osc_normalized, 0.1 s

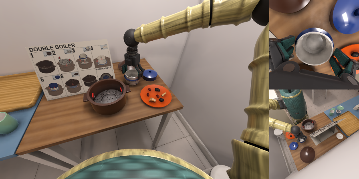R 690 6 66, 0 0 -100, -53 -85 0, 112. Head -1 44. Camera 133 -1 464, 72 -1 -69, -1 -100 0

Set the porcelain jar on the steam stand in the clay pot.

[0.000, 0.000, 0.000, 0.000, 0.000, 0.000, -0.61, 0.000, 0.000]
